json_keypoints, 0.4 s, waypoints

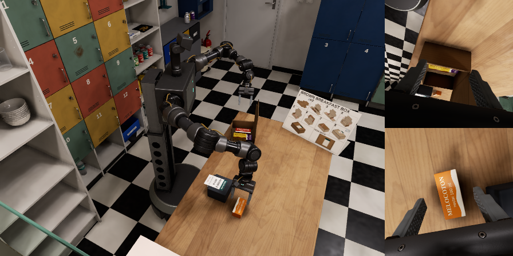R 510 -569 100, -9 -29 -95, -96 26 1, 78. L 487 248 145, 0 -58 -81, 100 1 0, 70. Base. Camera 474 -1444 1305, -18 75 -64, 98 20 -3
{"right": {"points": [520.8, -533.6, 213.7, 557.5, -581.8, 99.2, 463.4, -556.0, 99.8]}, "left": {"points": [486.7, 318.1, 242.3, 531.9, 248.2, 144.7, 441.6, 247.7, 145.0]}, "base": [0.0, 0.0, 0.000]}

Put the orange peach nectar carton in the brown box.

{"right": {"points": [520.2, -529.2, 161.0, 557.1, -576.8, 47.0, 465.5, -553.2, 46.7]}, "left": {"points": [486.6, 318.1, 242.2, 531.8, 248.2, 144.7, 441.6, 247.7, 145.0]}}
